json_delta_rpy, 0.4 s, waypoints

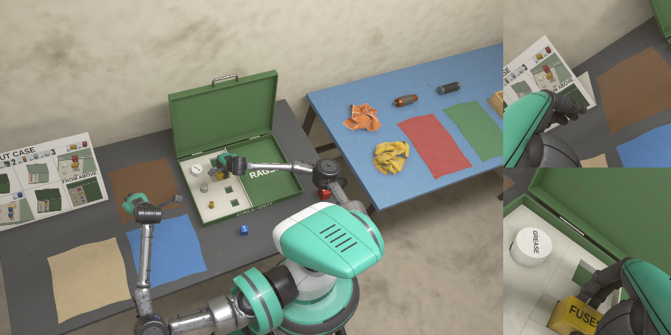R 620 -35 51, 0 0 -100, 98 -19 0, 28, tips 15 23 125, 24 66 126, 6 66 125, -10 43 55, -22 42 51. L 481 363 284, 0 -1 -100, -100 0 0, 96, tips 15 12 123, 21 -106 124, 4 -106 125, -13 -107 122, -28 -104 102. Base. Camera -191 549 1637, 41 -37 -83, -53 -84 12

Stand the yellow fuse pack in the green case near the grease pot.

{"right": {"position": {"x": 0.0, "y": 0.0, "z": -7.7}, "grip": 0.14, "thumb": {"thumb_x": 1.5, "thumb_y": 10.0, "thumb_z": -2.0}, "index": {"index_x": -0.7, "index_y": -5.4, "index_z": -1.2}, "middle": {"middle_x": 0.5, "middle_y": -4.0, "middle_z": -1.5}, "ring": {"ring_x": -0.3, "ring_y": -0.6, "ring_z": 0.1}, "little": {"little_x": 0.5, "little_y": -0.5, "little_z": 0.9}}, "left": {"position": {"x": -0.1, "y": -0.1, "z": 0.1}}, "base": {"forward": -0.1, "left": 0.1, "turn_left": 0.0}}
